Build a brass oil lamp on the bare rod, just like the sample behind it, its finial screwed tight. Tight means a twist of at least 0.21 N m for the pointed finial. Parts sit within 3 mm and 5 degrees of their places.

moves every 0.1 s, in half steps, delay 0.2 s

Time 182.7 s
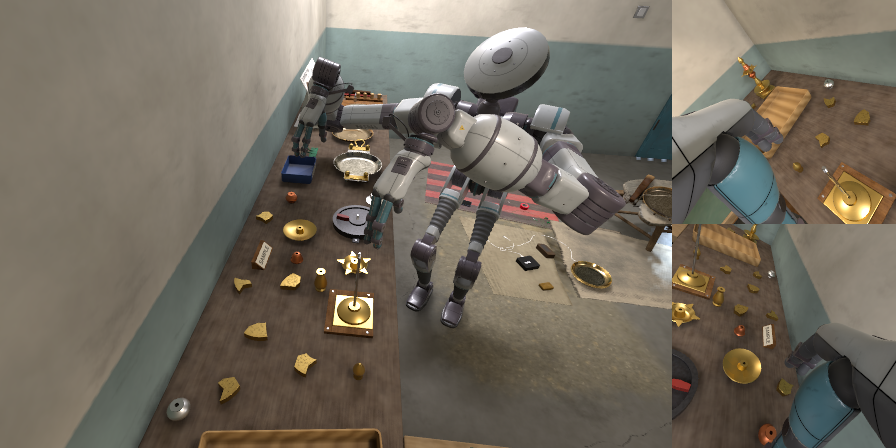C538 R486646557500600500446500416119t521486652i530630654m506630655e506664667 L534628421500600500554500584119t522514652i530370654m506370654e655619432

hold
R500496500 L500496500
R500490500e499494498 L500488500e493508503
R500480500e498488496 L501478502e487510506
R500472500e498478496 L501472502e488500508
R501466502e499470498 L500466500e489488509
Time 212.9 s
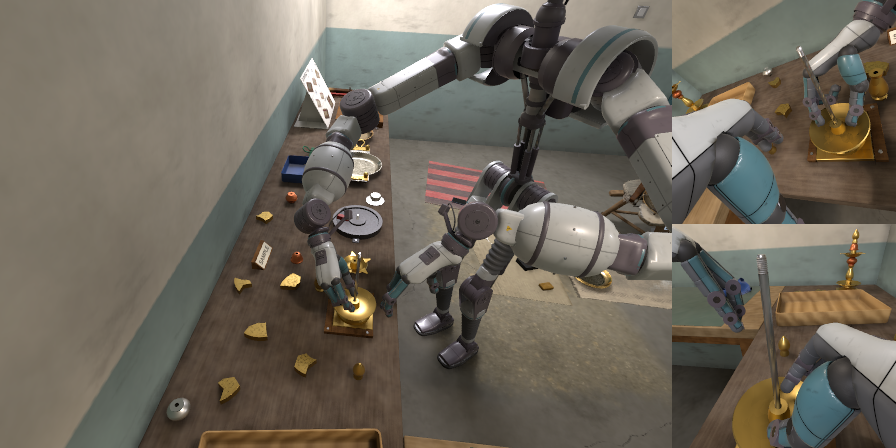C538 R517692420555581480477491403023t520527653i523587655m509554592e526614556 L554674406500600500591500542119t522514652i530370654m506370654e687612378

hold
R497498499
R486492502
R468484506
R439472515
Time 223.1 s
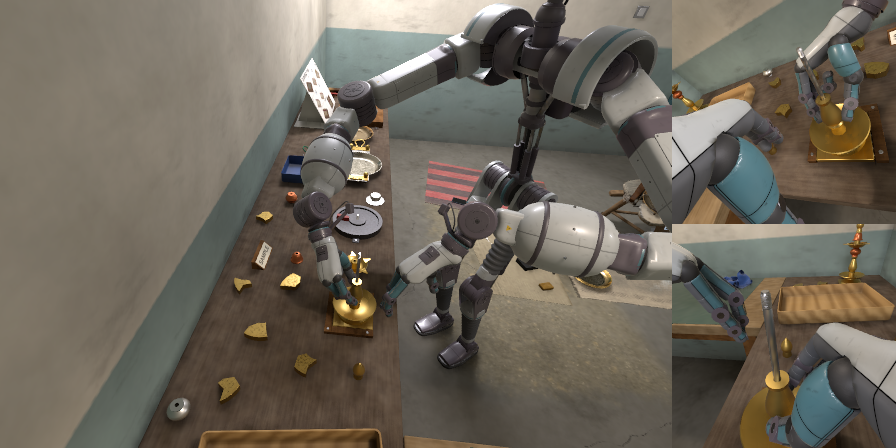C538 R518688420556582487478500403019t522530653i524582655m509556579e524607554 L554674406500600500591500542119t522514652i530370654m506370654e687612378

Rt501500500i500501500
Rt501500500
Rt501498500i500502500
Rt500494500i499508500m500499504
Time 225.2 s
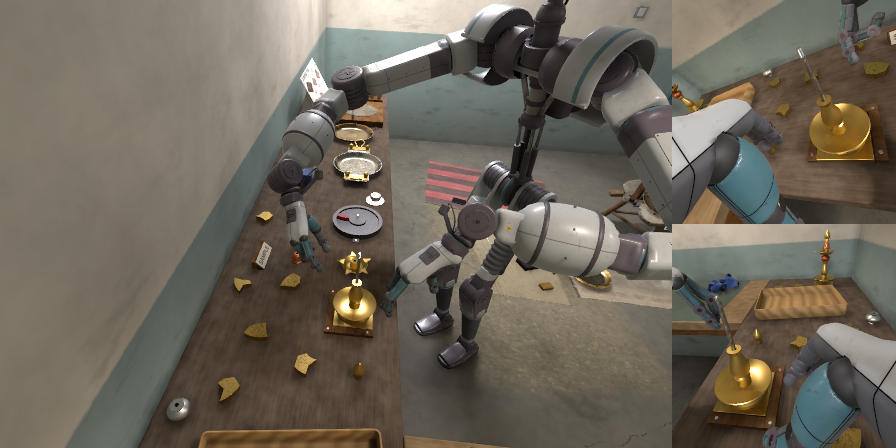C538 R494677452554582483471500404039t521517653i522599655m509554593e518600583 L554674406500600500591500542119t522514652i530370654m506370654e687612378

R472488630499542498500e511456649
R473490629499546498500e519446641
R479494626501548497500e522436629
R482492618499548498500e520416605
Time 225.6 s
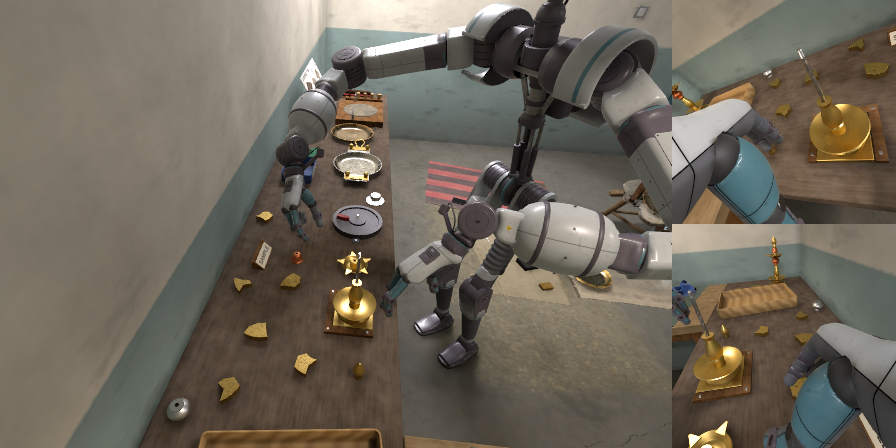C538 R487674480546582467443500418039t521517653i522599655m509554593e520590615 L554674406500600500591500542119t522514652i530370654m506370654e687611378

R489496591499536498500
R493496556500522500500
R494500536502516499500e501452513
R493500532502514499500e501454506
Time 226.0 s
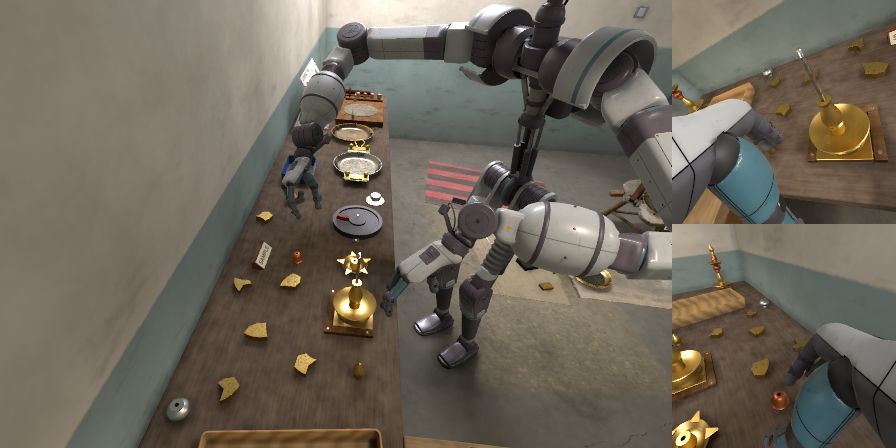C538 R483673499536582455422499437039t521517653i522599655m509554593e523574632 L554674406500600500591500542119t522514652i530370654m506370654e687612378

R496498535501514497500e505470515
R498498534501514497500e517506536
R500502533502514499500e529540553
R494496540500518500500e541554565
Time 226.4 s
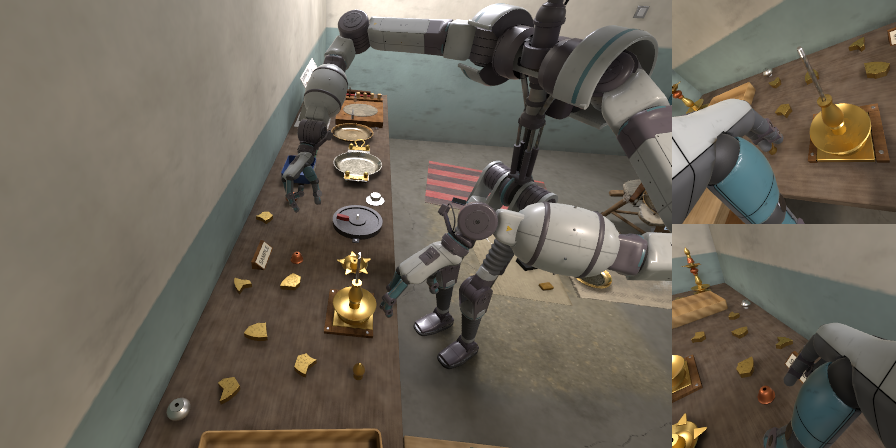C538 R482673506531582451416500446039t521517653i522599655m509554593e525570636 L554674406501600500591499542119t522514652i530370654m506370654e687612378

R493498556500524500500e555558576
R492502570500530500500e560554578
R490498573498532501500e560542574
R489502591500540500500e566532576
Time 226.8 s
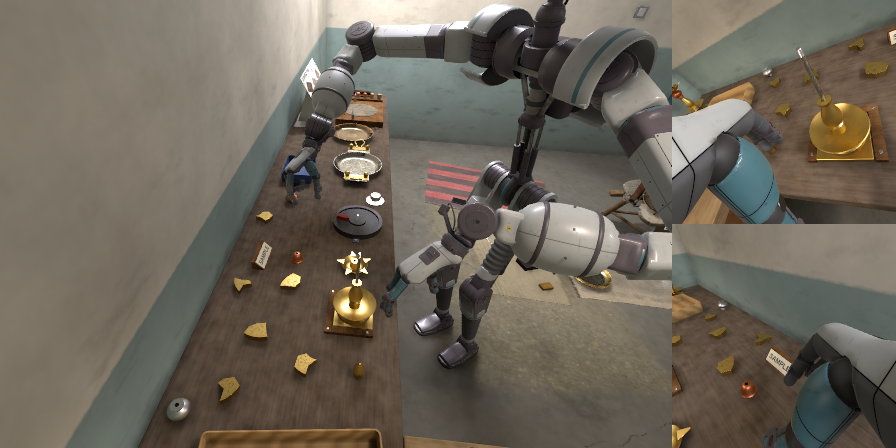C538 R480673518522582447408500462039t521517653i522599655m509554593e535581652 L554674406500600500591500542119t522514652i530370654m506370654e687611378

R486502612500548500500e574520578
R485504626498550501500e574508574
R486510628500548500500e564492563
R484518624500546500500e552486551
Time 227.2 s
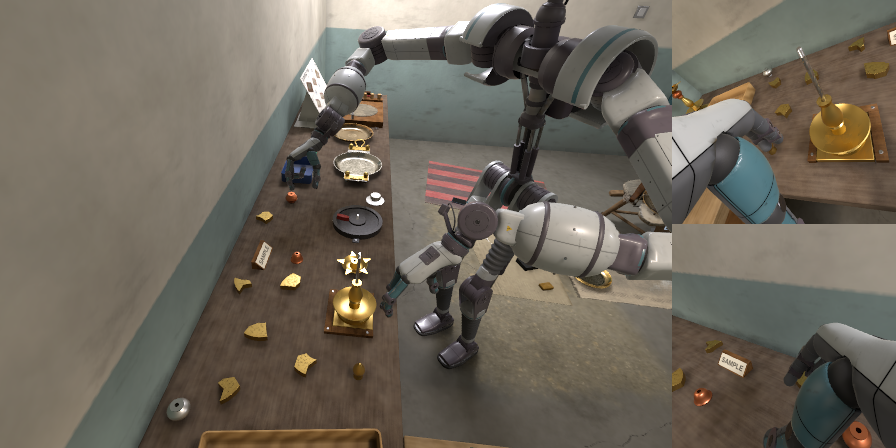C538 R476673541503582443400500494039t521517653i522599655m509554593e550585668 L554674406500600500591500542119t522514652i530370654m506370654e687611378

R480522619500540500500e546482543
R478544609500532500500e533490529
R475556593500524500500
R482564557
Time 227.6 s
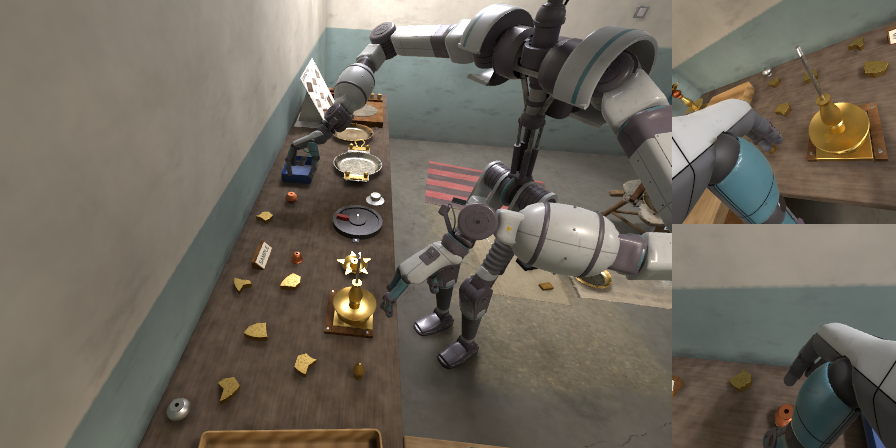C538 R472677568486581444403499524039t521517653i522599655m509554593e560582677 L554673406500600500591500542119t522514652i530370654m506370654e687611378

R488552517502504499500
R494532496
hold
hold
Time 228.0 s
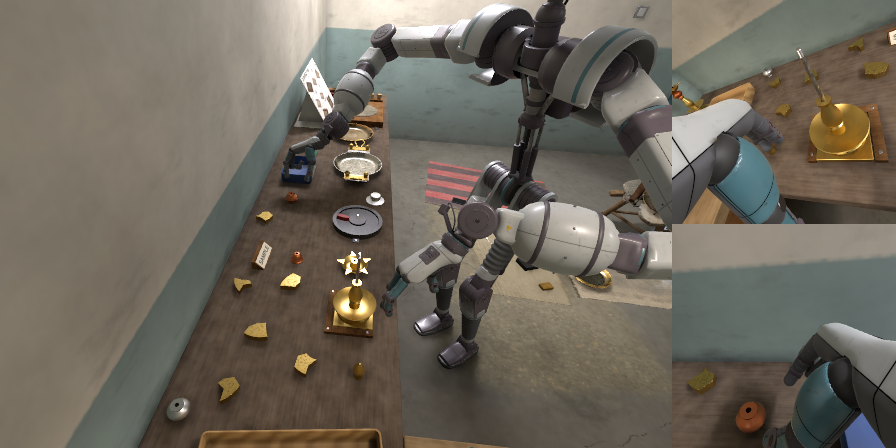C538 R469689575483582445404500529039t521517653i522599655m509554593e560586676 L554674406500600500591500542119t522514652i530370654m506370654e687611378

R502500499
hold
hold
R493506485
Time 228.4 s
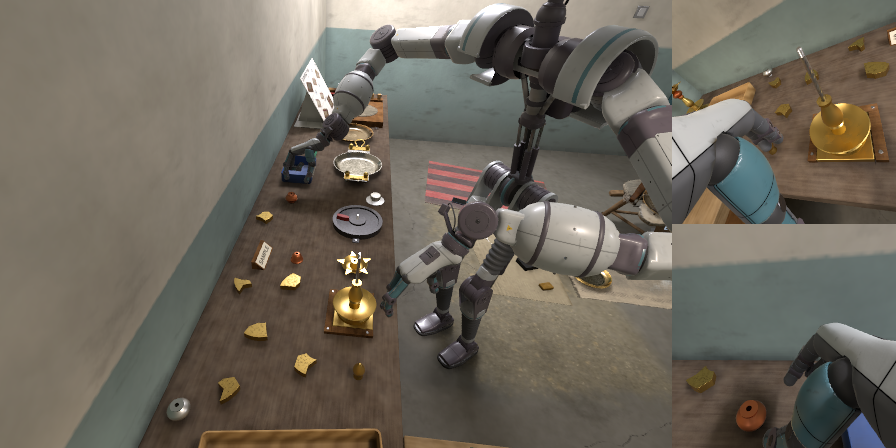C538 R469689575483582445404500529039t521517653i522599655m509554593e560586676 L554674406500600500591500542119t522514652i530370654m506370654e687611378

R488512470
R484522457
R483528453
R484538457
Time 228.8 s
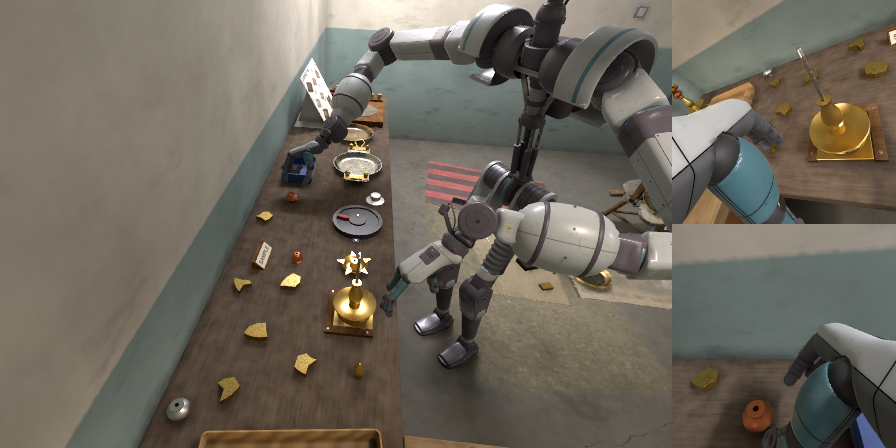C538 R466691569483582445404500529039t521517653i522599655m509554593e557590672 L554674406500600500591500542119t522514652i530370654m506370654e687611378

R489544466
R493540481e484526474
R497528493
R499512498
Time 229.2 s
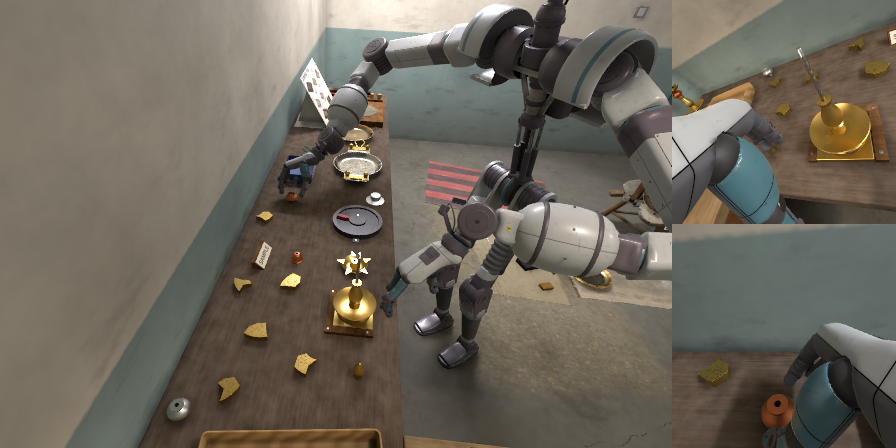C538 R464700562483582445404500529039t521517653i522599655m509554593e552597666 L554674406500600500591500542119t522514652i530370654m506370654e687611378

hold
hold
hold
Rt500502500i500498500
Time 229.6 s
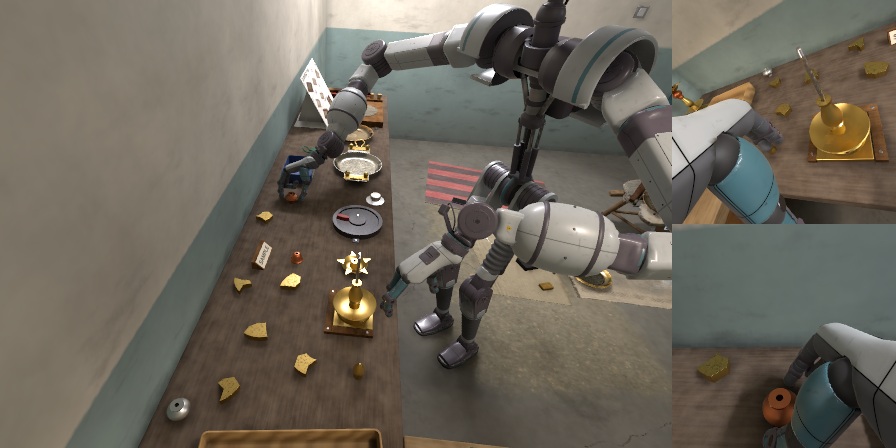C538 R464702562483582445404500529039t521517653i522599655m509554593e552598665 L554674406500600500591500542119t522514652i530370654m506370654e687611378

Rt500506500i500495500
hold
Rt500504500i500495500
Rt500503500i500495500
Rt500503500i500494500
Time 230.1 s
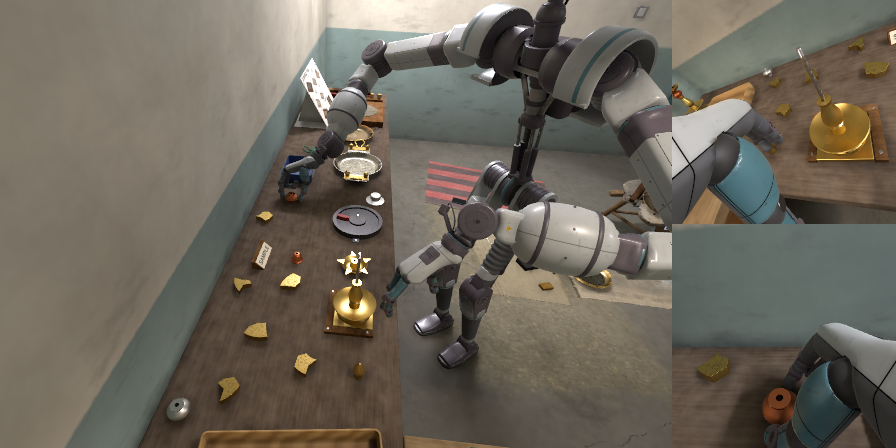C538 R464702562483582445404500529031t521523653i522594655m509554593e552598665 L554674406500600500591500542119t522514652i530370654m506370654e687611378

Rt500503500i500494500
Rt501499500i501494500
Ri500497500
Rt501506499i501493499m500500499
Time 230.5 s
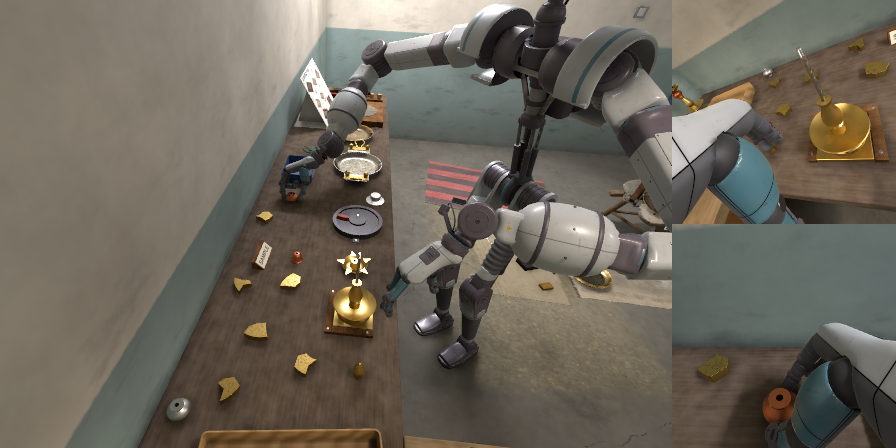C538 R464702562483582445404500529027t521523653i522588655m509554593e552598665 L554674406500600500591500542119t522514652i530370654m506370654e687611378

Rt501514498i502487497m500500496
Rt501519497i503483496
Rm500500496
Rt501518497i502482496m500500496
Rm500500496
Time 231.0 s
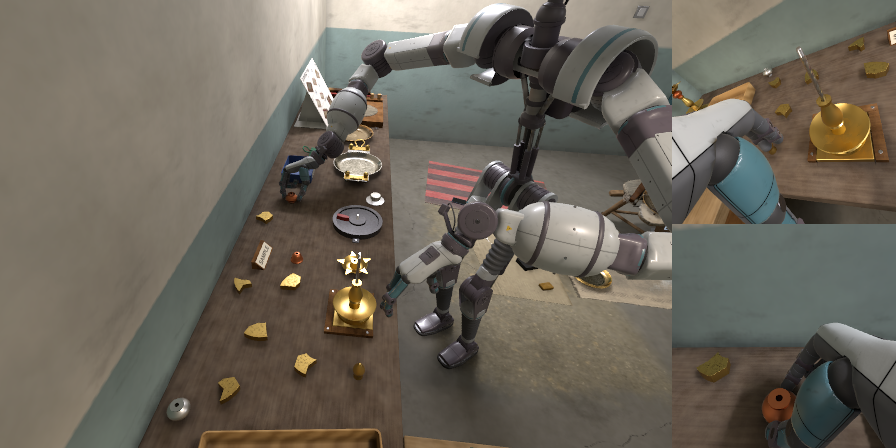C538 R464702562483582445404500529024t521526653i523586655m509554588e552598665 L554674406500600500591500542119t522514652i530370654m506370654e687611378

Rm500500496
hold
R500498500m500500496
R499482498
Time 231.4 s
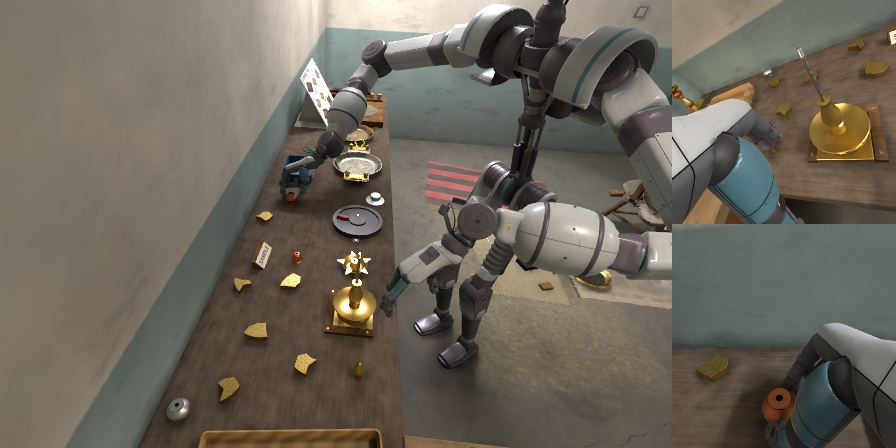C538 R464702562483582445404500529024t521526653i522586655m509554583e552598665 L554674406500600500591500542119t522514652i530370654m506370654e687611378

R500462496
R503428488t503518496m500501498
R510404478500496500500
R517392459500486500500e498452514
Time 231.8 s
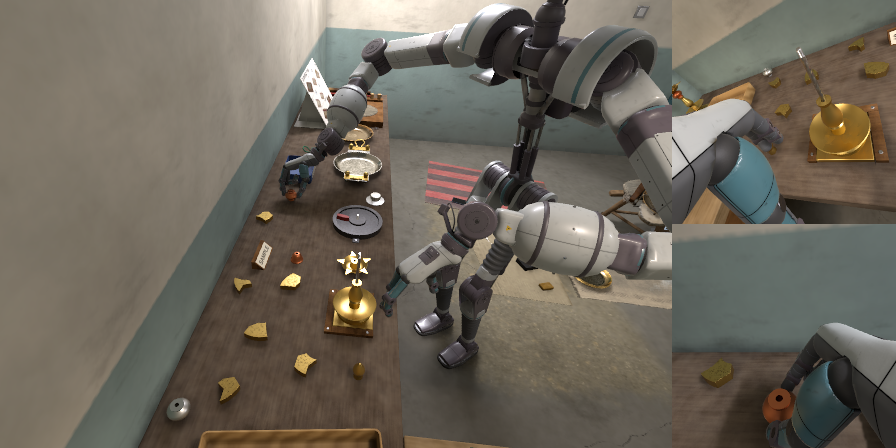C538 R464694560483582445404500530024t521526653i522586655m509555580e552595667 L554674406500600500591500542119t522514652i530370654m506370654e687611378

R522396443500478500500e492454506
R527406424500470500500
R529414414500466500500
R534426405500462500500
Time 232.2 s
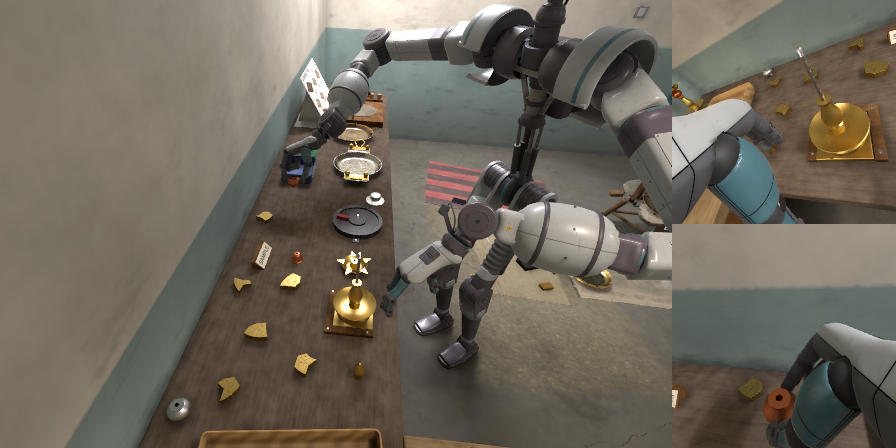C538 R469672548491582444401499515024t521526653i522586655m509555579e551586668 L554674406500600500591500542119t522514652i530370654m506370654e687611378

R535432400498458501500
R536440396497456499500e457478460
R537446393499454498500e450472448
R538450390500452500500e446472439
